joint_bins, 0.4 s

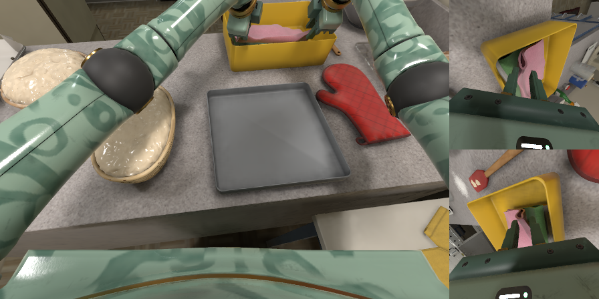R joints 80 16 -36 47 63 -93 -51, 757 -262 93, 52 1 -86, -86 -3 -52, 22. L joints 85 -12 -50 41 55 -83 -40, 719 -59 112, 59 -18 -79, 75 -23 62, 23. Torso joints 297. Base. Head 0 60. Camera 149 0 415, 50 0 -87, 0 -100 0

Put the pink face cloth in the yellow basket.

132 133 134 149 139 101 144 72 134 136 123 153 140 109 146 70 128 128 128 128 128 128
